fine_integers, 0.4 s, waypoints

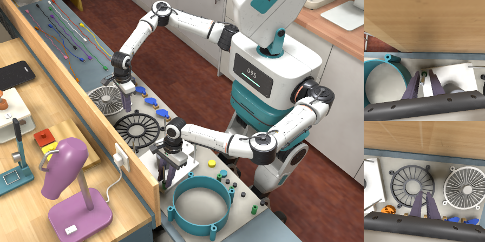R 511 -360 117, 0 0 -100, -5 -100 0, 14. L 577 34 74, 25 5 -97, 17 -99 0, 31. Base. Camera 1010 739 1272, -41 -56 -72, -81 58 1
51072,-36041,11681,31380,-823,23,1351,57671,3405,7425,-30811,-2655,-3934,3086,0,0,0

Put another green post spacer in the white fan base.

51059,-36043,11695,31385,-814,27,1351,57249,3841,19369,-30803,-2717,-3933,3248,-18,0,0
